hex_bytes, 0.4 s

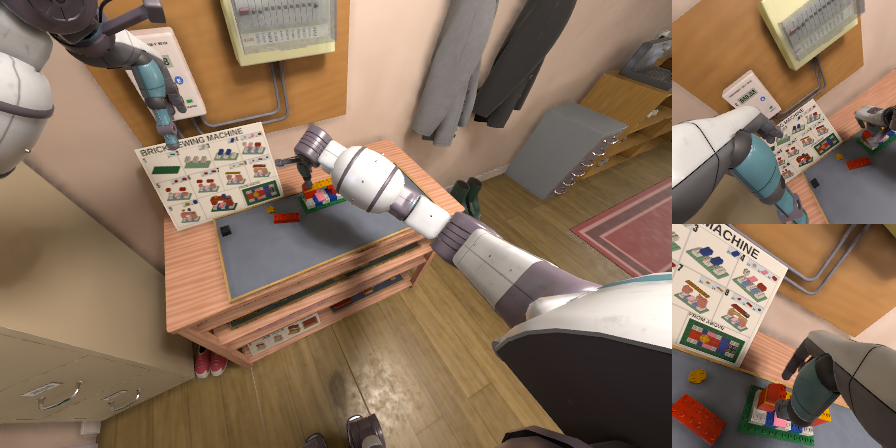R -109 586 674, -2 100 5, -22 -5 97, 20, tips 17 32 152, 23 88 155, 9 56 79. L -324 246 457, 0 100 0, 33 0 -94, 119, tips 22 14 152, 30 -130 154, 6 -130 154. Camera 1497, 0 78 62, 100 0 0

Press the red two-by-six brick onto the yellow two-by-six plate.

8037FD7C1800800800CE28207E580C8008008008007F887A800800800800800800000800800800800800800800800800
